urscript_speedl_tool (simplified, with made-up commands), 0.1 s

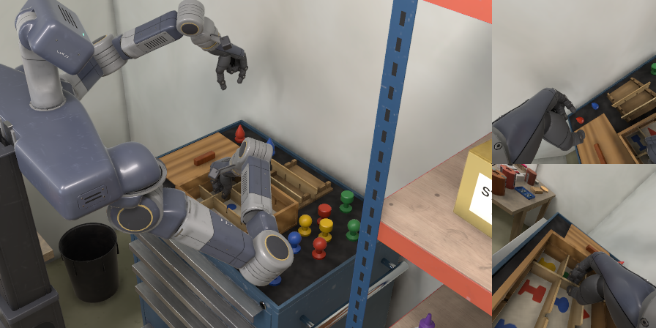R -63 1047 1320, -4 100 7, -58 -8 81, 1, tips 14 37 124, 23 53 126, 7 54 126, -10 43 56, -22 42 51. L -36 793 1478, 0 100 0, -76 0 -65, 24, tips 15 -20 124, 15 -74 125, 6 -43 74, -10 -40 66, -22 -39 60. Base. Camera 1090, 0 58 81, 100 0 0

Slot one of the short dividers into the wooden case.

right: speedl(in_tool([0.000, 0.000, 0.000, 0.00, 0.00, 0.00]), a=5)
right: rq_move(238)
right: set_thumb([0.002, -0.013, 0.002])
right: set_index([0.002, 0.020, 0.001])
right: set_middle([0.001, 0.018, 0.002])
right: set_ring([0.000, 0.000, 0.000])
right: set_little([0.000, 0.000, 0.000])
left: speedl(in_tool([0.000, 0.000, 0.000, 0.00, 0.00, 0.00]), a=5)
left: rq_move(190)
left: set_thumb([0.000, 0.000, 0.000])
left: set_index([0.000, 0.000, 0.000])
left: set_middle([0.000, 0.000, 0.000])
left: set_ring([0.000, 0.000, 0.000])
left: set_little([0.000, 0.000, 0.000])
set_base([0.000, 0.000, 0.00])
